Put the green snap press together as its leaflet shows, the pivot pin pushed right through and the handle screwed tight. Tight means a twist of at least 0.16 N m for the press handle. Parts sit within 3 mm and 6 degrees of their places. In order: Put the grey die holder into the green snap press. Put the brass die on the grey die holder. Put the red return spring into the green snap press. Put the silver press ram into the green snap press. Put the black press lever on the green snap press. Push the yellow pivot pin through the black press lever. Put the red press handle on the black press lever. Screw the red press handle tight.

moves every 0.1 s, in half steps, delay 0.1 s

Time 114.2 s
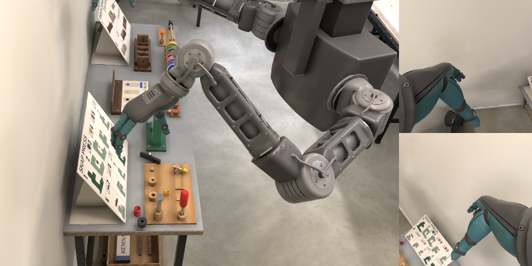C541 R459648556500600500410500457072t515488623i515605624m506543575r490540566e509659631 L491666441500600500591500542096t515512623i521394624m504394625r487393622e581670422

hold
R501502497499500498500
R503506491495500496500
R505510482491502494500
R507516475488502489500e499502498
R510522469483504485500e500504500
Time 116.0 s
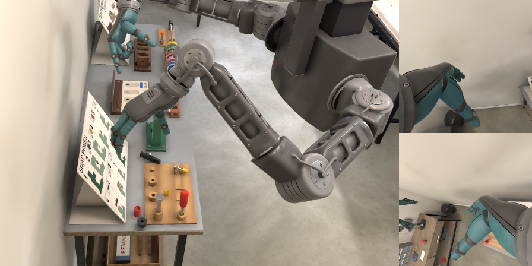C541 R481665515562527427436571472072t515488623i515605624m506543574r490540566e509671631 L491666440500600500591500542096t515512623i521394624m504394625r487393622e581670422

R517514454477538397500e505532504
R506516457483538390500e505530504
R495522465486538385500e505530504
R486526469489538379500e507532503
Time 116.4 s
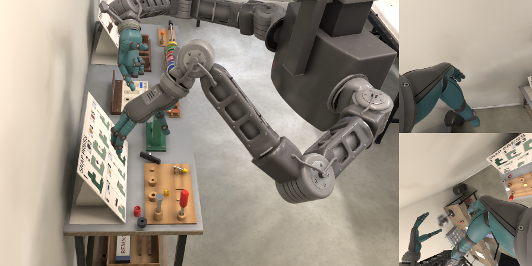C541 R482667505538474411497595470072t515488623i515605624m506543574r490540566e510678632 L491667441500600500591500542096t515512623i521394624m504394625r487393622e581670422

R476536475493536374500e509530506
R470550482496536371500e509530506
R465562488499534369500e510530508
R463574492500532366500e511526509
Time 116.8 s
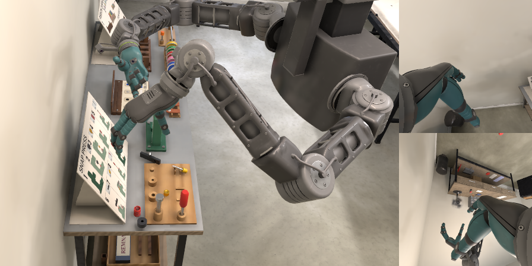C541 R474676501479462410567562459072t515488623i515605624m506543574r490540566e511684633 L491666441500600500591500542096t515512623i521394624m504394625r487393622e581670422

R462588497501532365500e512528506
R468600503503532367500
R477610509502532370500
R485616513502532372500
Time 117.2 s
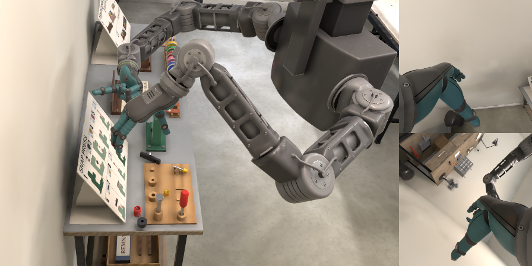C541 R465698501441506420579485440072t515488623i515605624m506543574r490540566e514690634 L491666441500600500591500542096t515512623i521394624m504394625r487393622e581670422

R491620516500532374500
R501620519501532378500
R512620521501532385500
R520616525500534391500
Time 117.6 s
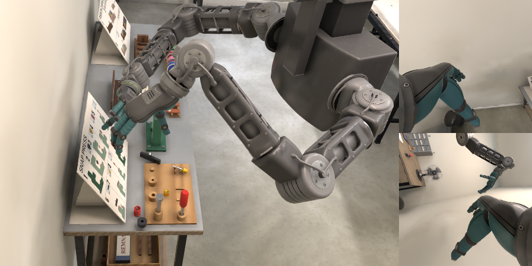C541 R466726506453558433524436427072t515488623i515605624m506543574r490540566e517694636 L491666441500600500591500542096t515512623i521394624m504394625r487393622e581670422

R527614525502534397500
R531606527502534404500
R533596526502532411500
R537588525505532419500
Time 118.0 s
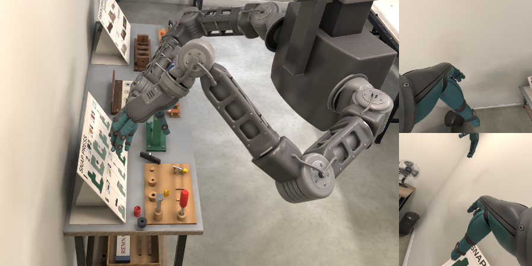C541 R474749511490580441459443429072t515488623i515605624m506543574r490540566e520699638 L491666441500600500591500542096t515512623i521394624m504394625r487393622e581670422

R537580525506530428500e508510504
R539570524504528436500e506506505
R533560523504526446500
R531550520504522453500
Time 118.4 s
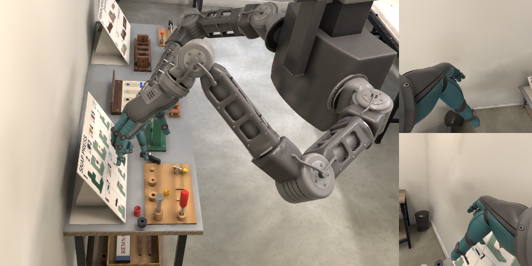C541 R482764517517581443424474440072t515488623i515605624m506543574r490540566e522701639 L491666441500600500591500542096t515512623i521394624m504394625r487393622e581670422

R529542517504518461500
R524532513504514471500
R517522510505510479500
R511514505504506488500
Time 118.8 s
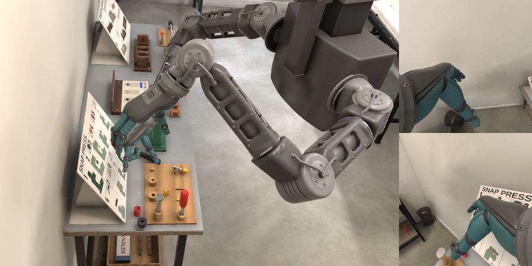C541 R488772520529577443414494448072t515488623i515605624m506543574r490540566e523702639 L491666441500600500591500542096t515512623i521394624m504394625r487393622e581670422

hold
hold
R500498500500500500500
hold
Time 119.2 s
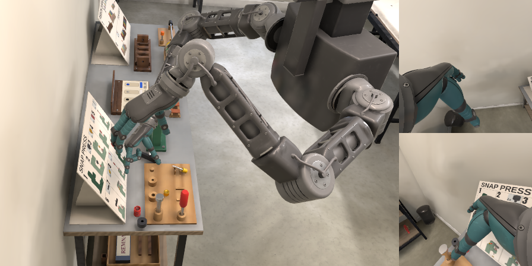C541 R489772520530577443414497450072t515488623i515605624m506543574r490540566e523702639 L491666441500600500591500542096t515512623i521394624m504394625r487393622e581670422

hold
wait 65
R497516499500498500500t500505502i500490502
R493536497500494500500t500512502i500483502
R492558491503488501500t500511501i500484501
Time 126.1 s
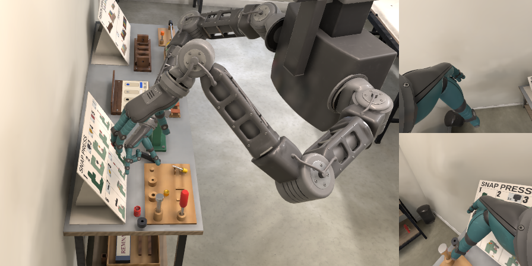C541 R488776520531577444415497448062t515493624i515596626m506543574r490540566e522702637 L491666441500600500591500542096t515512623i521394624m504394625r487393622e581670422

R491574487504484499500t500512500i500488500
R498580470506482501500t500509500i500489500
R503576452504482502500t500511500i500495500
R510576444506482501500t500511500i500495500
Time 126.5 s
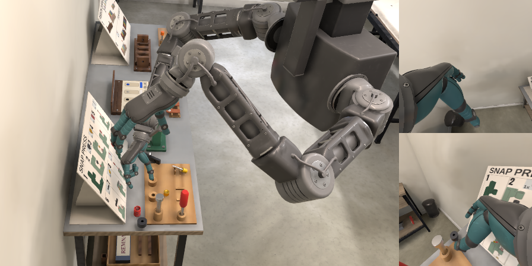C541 R488789515537578450421498439043t515505625i515583626m506543574r490540566e513698625 L491666441500600500591500542096t515512623i521394624m504394625r487393622e581670422

R504572449507482503500t500506500i500494500m500500499
R500572461506484501500t500499500i500498500m500501500
R494566467506486501500t500502500i500496500m501500500e509528401
R493554476506488501500t501517498i502485498m500500498r500500498e517536430
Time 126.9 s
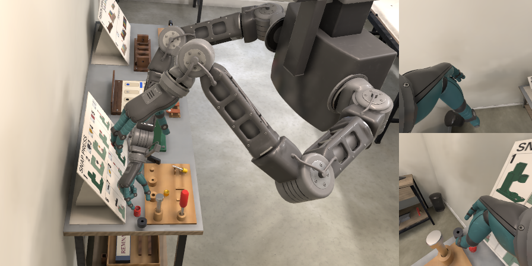C541 R488806505543580458430499428035t515511625i515578626m506544574r490540566e507698593 L491666440500600500591500542096t515512623i521394624m504394625r487393622e581670422

R496544483503492501500t500501500i500499500m500499500r501500500e520534452
R498528490503496501500t500499500i500505500e515524473
R499514496m500500501r500500501e508514490
Ri499505500e502506503
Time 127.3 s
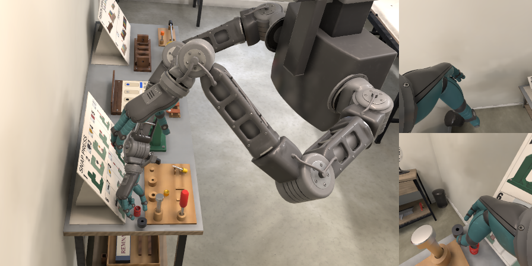C541 R488812502544581461434501425031t515515625i516578625m506543574r490540566e510703585 L491666441500600500591500542096t515512623i521394624m504394625r487393622e581670422

R498502501
hold
hold
hold
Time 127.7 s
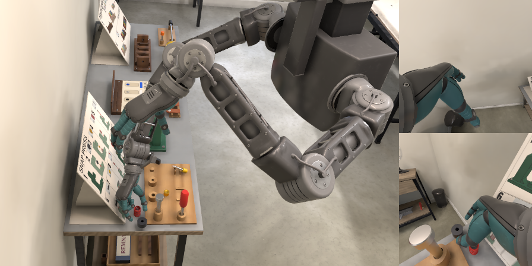C541 R487812502544581461433501425032t515514625i515579625m506543574r490540566e510703586 L491666441500600500591500542096t515512623i521394624m504394625r487393622e581670422

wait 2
R505506497498498501500
R510514493
R515520490e514526495
R514522488e518530497
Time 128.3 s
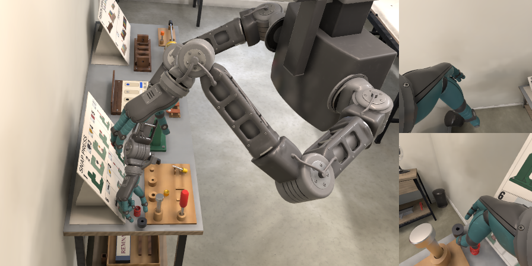C541 R489814501544581461434500425032t515514625i515579625m506543574r490540566e511706585 L491666441500600500591500542096t515512623i521394624m504394625r487393622e581670422

R513522491e517528496
R510520490t500507500i500494500
R507514493t500513500i500488500
R504508495t500513500i500488500
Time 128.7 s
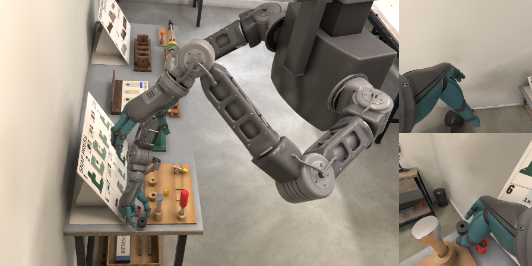C541 R491819499544581461434500425028t515517625i515576625m506543574r490540566e514711583 L491666441500600500591500542096t515512623i521394624m504394625r487393622e581670422

R502504499t500511500i501489500
Rt500503499i501496499
Rt500508497i501491497m500500497r500500497
Rt501514495i502486495
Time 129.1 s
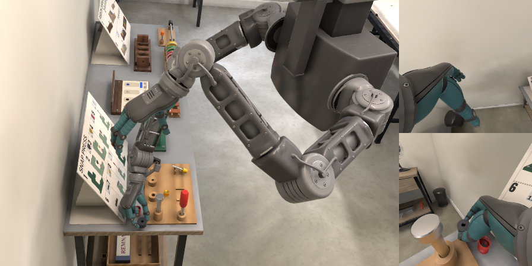C541 R492819499544581461434500425016t516525625i515569626m506543574r490540566e515711583 L491666441500600500591500542096t515512623i521394624m504394625r487393622e581670422

Rt501515496m500500497r500500497
Rt501516496i502486496m500500497r500500497
R500500500m500500497
Rm500500497r500500497
Rm500500497r500501497
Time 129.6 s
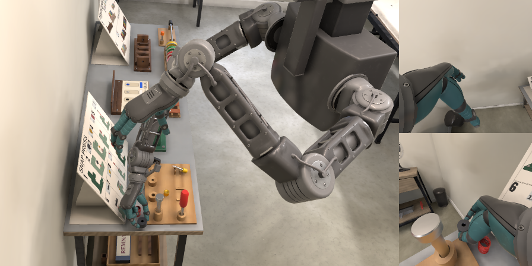C541 R492819499544581461434500425015t515525624i516568625m506543569r490540561e515711583 L491666441500600500591500542096t515512623i521394624m504394625r487393622e581670422

hold
R500498500m500500497r500501497
R500492500
R500482500
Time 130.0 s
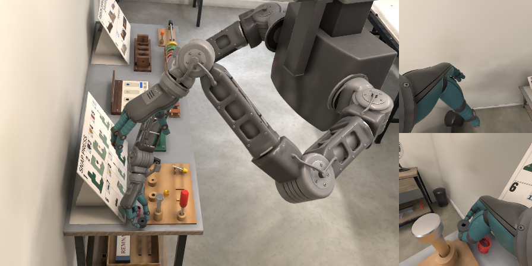C541 R492819499544581461434500425015t515525624i515568625m506543565r490542557e514711584 L491666441500600500591500542096t515512623i521394624m504394625r487393622e581670422

R499468503t502515497m500501498r500501499
R501456512
R506452540500504500500
R512456567500510500500
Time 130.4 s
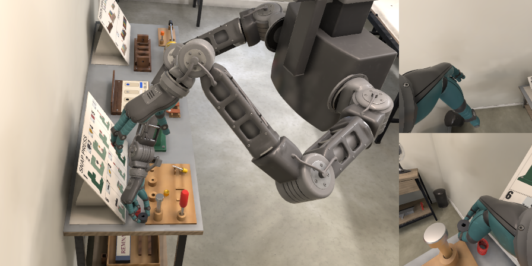C541 R492811502543581461433500426016t515525624i515568625m506544563r490542556e510705593 L491666440500600500591500542096t515512623i521394624m504394625r487393622e581670422

R521464593500514500500
R526468604500514500500
R529472609499514498500
R532478607497516499500
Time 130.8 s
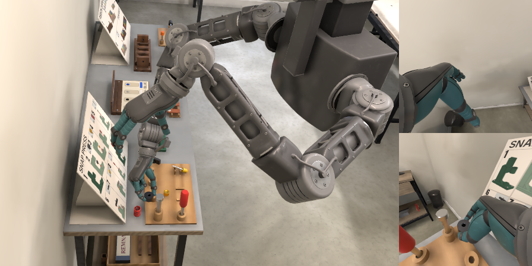C541 R497804522539581457426500433016t515525624i515568625m506544563r490543556e515704623 L491666441500600500591500542096t515512623i521394624m504394625r487393622e582670422

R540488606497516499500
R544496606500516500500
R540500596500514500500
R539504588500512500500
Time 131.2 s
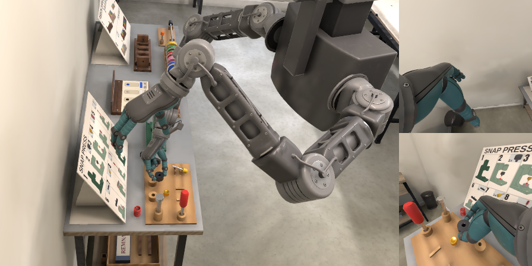C541 R504802542534581453419499441016t515525624i515568625m506544563r490543556e528706643 L491666441500600500591500542096t515512623i521394624m504394625r487393622e582670422

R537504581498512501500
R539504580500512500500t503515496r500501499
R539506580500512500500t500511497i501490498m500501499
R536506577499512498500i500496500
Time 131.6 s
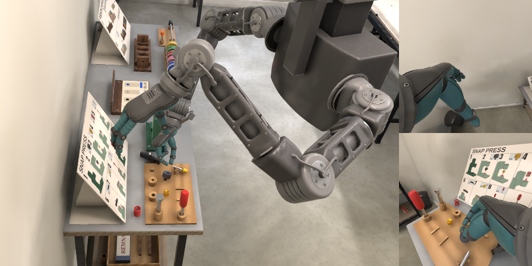C541 R512803559529581450414499449000t517539621i517555621m506544563r490543556e545706657 L491666441500600500591500542096t515512623i521394624m504394625r487393622e582670422

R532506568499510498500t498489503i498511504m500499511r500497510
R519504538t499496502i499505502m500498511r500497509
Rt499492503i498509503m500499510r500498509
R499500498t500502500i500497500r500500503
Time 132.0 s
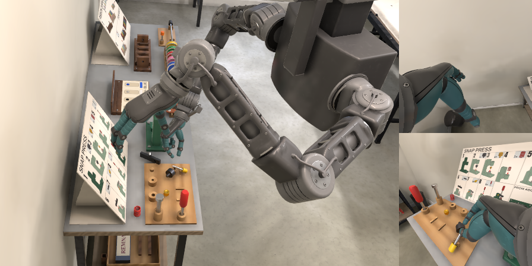C541 R517804570527581448411499454003t515534623i516561624m507543573r490540564e556703664 L491666441500600500591500542096t515512623i521394624m504394625r487393622e582670422

R500500500t500497501i500502501r500500502
hold
R501500497500502500500t499485501i499514501
R499502498499506498500t500482500i499517500
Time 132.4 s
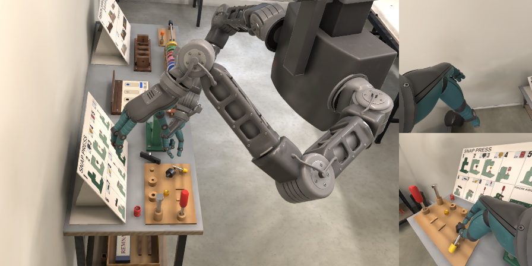C541 R517804570526581448411499454009t515530624i516564626m507544574r490540566e556703664 L491666440500600500591500542096t515512623i521394624m504394625r487393622e581670422

R501504497499514496500t500484500i499515500
R501506497501522494500
R504510495502530492500t500497500
R502512496502534492500
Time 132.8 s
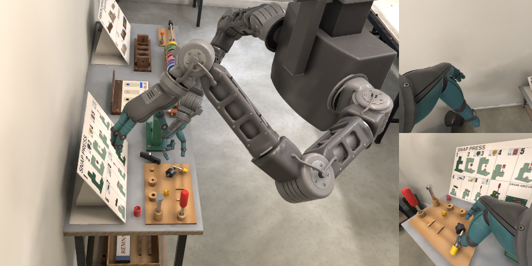C541 R517805569522580444405503468032t515514624i515579625m507544574r490540566e568710663 L491666441500600500591500542096t515512623i521394624m504394625r487393622e582670422

R501510497502536492500
R501510497502536492500
R501512497502536492500
R499510496502536492500
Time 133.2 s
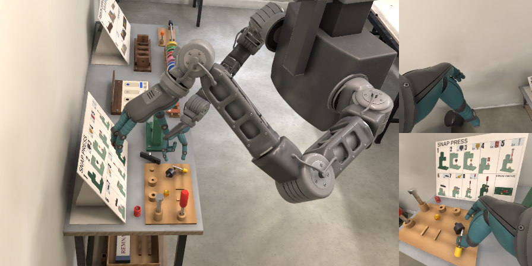C541 R516807569513580441401509490032t515514624i515579625m507544574r490540566e584719658 L491666441500600500591500542096t515512623i521394624m504394625r487393622e582670422

R499510496502536492500
R501510494502534492500
R501510494503534493500
R499510496503536493500
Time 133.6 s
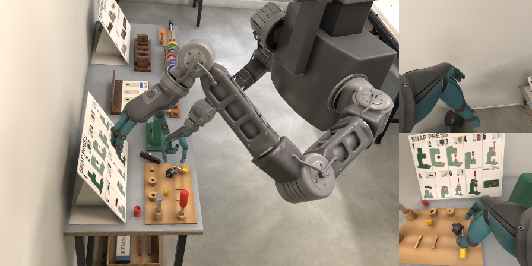C541 R516809568502580440403516519032t515514624i515579625m507544574r490540566e606730641 L491666441500600500591500542096t515512623i521394624m504394625r487393622e582670422

R501510494502536492500e558526419
R501510494502534492500e540518431
R499508496502530492500e526514446
R501508494501526494500e518510459
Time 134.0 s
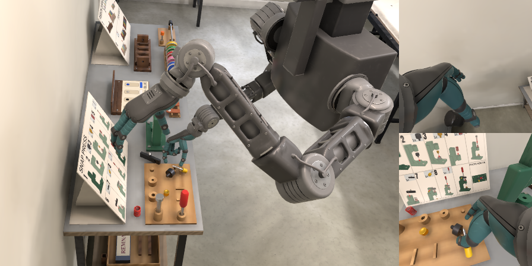C541 R516811567492581441412522542032t515514624i515579625m507544574r490540566e616734626 L491666441500600500591500542096t515512623i521394624m504394625r487393622e581670422

R499506496501520494500e509508472
R499504498501514497500e505504479
R499502498501510497500e502502492
R502502499e497502502
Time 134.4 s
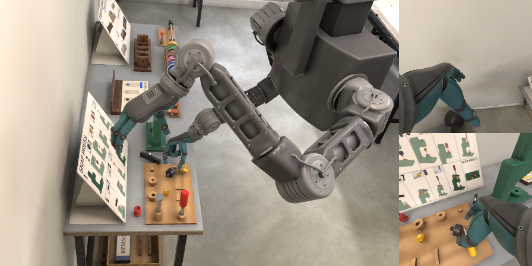C541 R515812566487581443418524552032t515514624i515579625m507544574r490540566e617735622 L491666441500600500591500542096t515512623i521394624m504394625r487393622e581670422

R500500500500502500500e496500508
Re496500505
hold
hold
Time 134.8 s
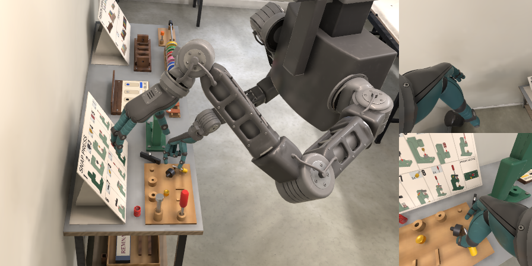C541 R515812566487581443418524553032t515514624i515579625m507544574r490540566e616735623 L491666441500600500591500542096t515512623i521394624m504394625r487393622e581670422

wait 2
R499510496502500499500e493504500
R496518491e483508500
R495522486e476510504
R494524485502502499500e473508507
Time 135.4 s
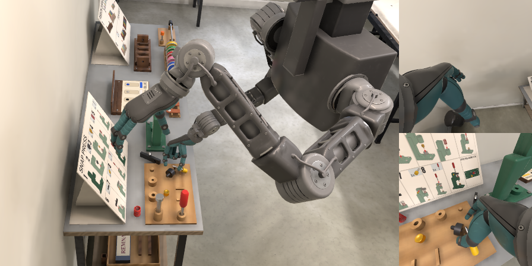C541 R515815565487581443419524553032t515514624i515579625m507544574r490540566e614737623 L491666440500600500591500542096t515512623i521394624m504394625r487393622e581670422

R496522488e475508505
R496518488500500500500t500507500i500494500e480506502
R499514491t500513500i500488500e485506503
R498510494i500487500e486504505
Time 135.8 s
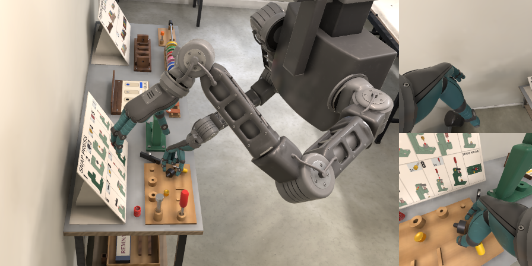C541 R514819562487582444419524553024t515520624i515574626m507544574r490540566e609738624 L491666441500600500591500542096t515512623i521394624m504394625r487393622e581670422

Rt500511500i501489500
Rt500499500i500498500
Rt500505498i501493498m500500499r500500499
Rt501511497i502487496m500500497r500500497
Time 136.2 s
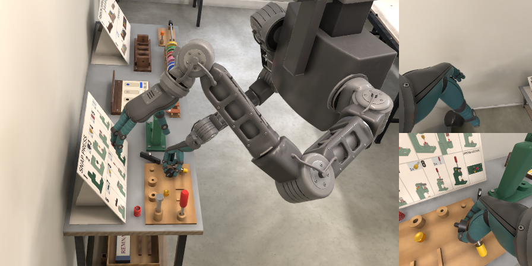C541 R514820562487582444419524553018t515523625i515569626m507544574r490540566e608738624 L491666441500600500591500542096t515512623i521394624m504394625r487393622e581670422

Rt501516496i502484495
Rt502513497i502488497m500500497r500500497
Rt502509498i501492498m500500497r500500497
Rt502507499i501494499m500500497
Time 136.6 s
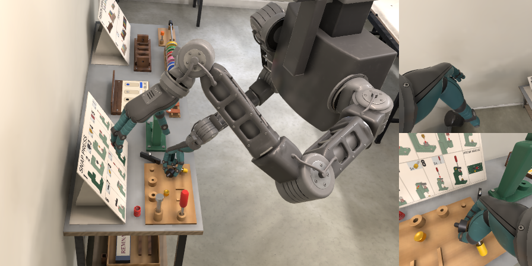C541 R514820562487582444419524553016t515524624i515567625m507544570r490540562e608738624 L491666441500600500591500542096t515512623i521394624m504394625r487393622e581670422

Rt501507499m500500497r500500497
Rm500500497r500501497
Rm500500497
R500492500
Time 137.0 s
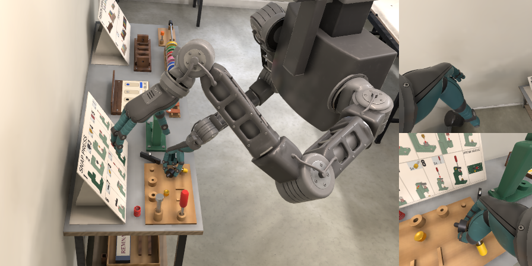C541 R514820562487582444419524553017t515524624i515567625m507544566r490541559e608738624 L491666441500600500591500542096t515512623i521394624m504394625r487393622e581670422

R500482500m500501498r500501498
R500468500
R500456500501498502500
R504452502506490505500t501508498i501492498
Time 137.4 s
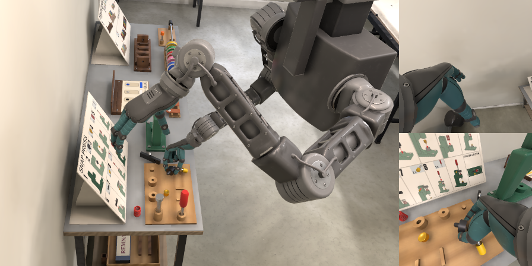C541 R514814562487582444419524553017t515524624i515568625m507545564r490542557e610737626 L491666441500600500591500542096t515512623i521394624m504394625r487393622e581670422

R509456503512484511500t501510498i501490498
R513466508516478516500t501511497i501489497m500500499r500501499e506480533
R512476514518474519500t501513497i501487497
R505486525519472521500t502514497i502486496
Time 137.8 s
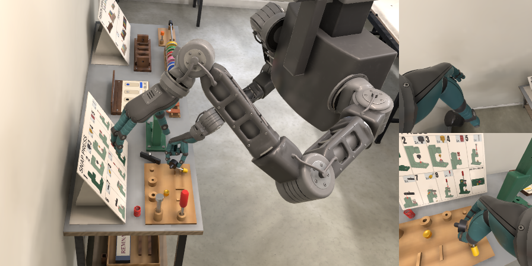C541 R516807564486586451410509542016t515525624i515568625m507545564r490543556e611733633 L491666440500600500591500542096t515512623i521394624m504394625r487393622e582670422

R502494530520472518500t501515497i502484496
R499498534520472518500
R499498537519472521500t501515496
R502500538519472521500
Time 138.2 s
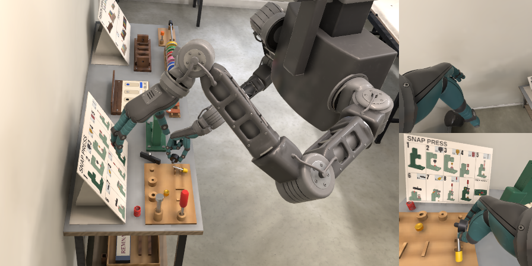C541 R516806571483591461403491523016t515525624i515567625m507545563r490543556e611728640 L491666441500600500591500542096t515512623i521394624m504394625r487393622e582670422

R502502538518472519500
R499500537518474519500e501480526
R499500537521474520500
R501500536521472520500
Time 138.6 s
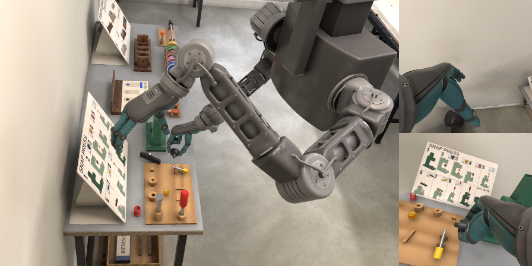C541 R516806579477592469403477504016t515525624i515567625m507545563r490543556e611725644 L491666441500600500591500542096t515512623i521394624m504394625r487393622e582670422

R501500536518472519500
R499500537518474519500
R501500536519474521500
R501502536519472521500
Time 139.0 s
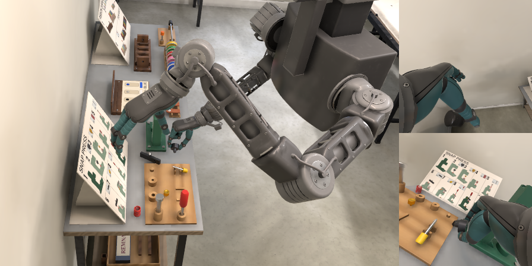C541 R516806588468592478410463477016t515525624i515567625m507545563r490543556e617722644 L491666441500600500591500542096t515512623i521394624m504394625r487393622e581670422

R502502538521472520500
R500502539521474520500
R502502538520474518500
R502500538518474519500
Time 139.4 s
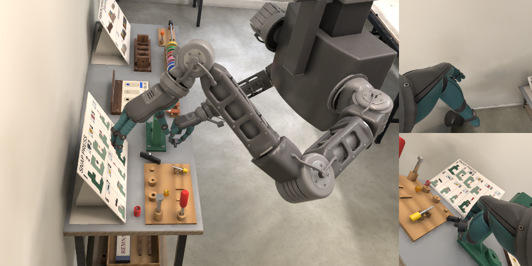C541 R516807596459590484422457454016t515525624i515567625m507545563r490543556e626725632 L491666440500600500591500542096t515512623i521394624m504394625r487393622e581670422

R498500540519472521500
R500502539519472521500
R501502536520474518500e490502510
R500500539520474518500e486498519
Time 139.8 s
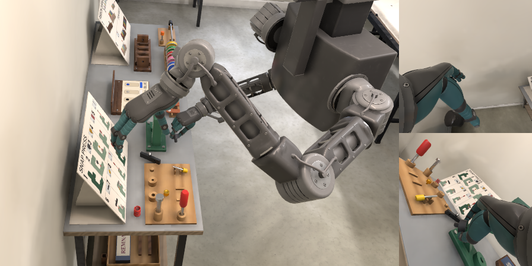C541 R516807604450585488440455434016t515525624i515567625m507545563r490543556e626727629 L491666440500600500591500542096t515512623i521394624m504394625r487393622e581670422

R498500540521472520500e482496527
R496502537519472521500e478496532
R492502535518474519500e476498531
R488502532520474518500e472500529
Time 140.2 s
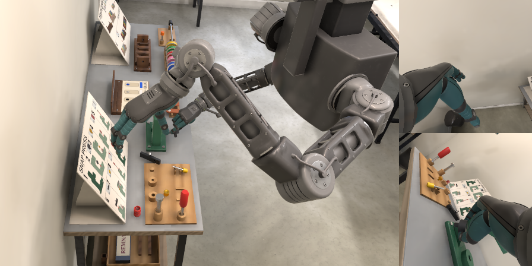C541 R515807612440579488461458418016t515525624i515567625m507545563r490543556e622726634 L491666441500600500591500542096t515512623i521394624m504394625r487393622e582670422

R483502529521472520500e469502526
R481502528521472520500e468506520
R477504526520472518500
R473504524520474518500
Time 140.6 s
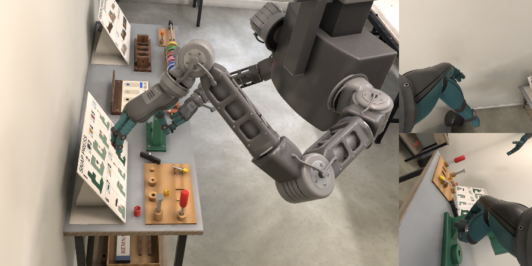C541 R511808617432572487484468407016t515525624i515567625m507545563r490543556e615727639 L491666441500600500591500542096t515512623i521394624m504394625r487393622e581670422

R469502522520474518500e456502528
R469502522520472518500e453502527
R467504523521472520500e453504520
R468504520519474521500e454506515
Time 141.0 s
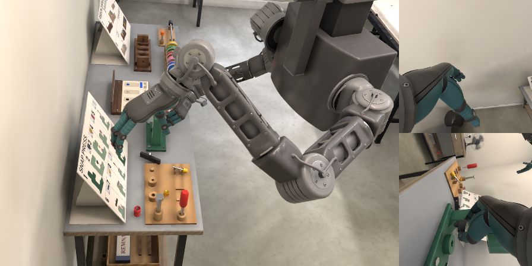C541 R505808621426565483505479402016t515525624i515567625m507545563r490543556e608728643 L491666441500600500591500542096t515512623i521394624m504394625r487393622e581670422

R469504519518474519500e456504514
R473502517517478515500
R476502514515482511500
R482502510511486509500
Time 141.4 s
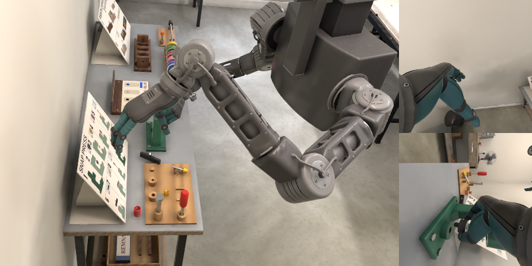C541 R498809625422558477525495403016t516525624i515567625m507545563r490543556e598729646 L491666441500600500591500542096t515512623i521394624m504394625r487393622e582670422

R488502511507490507500
R492500506503494505500
R497500502502496503500
hold
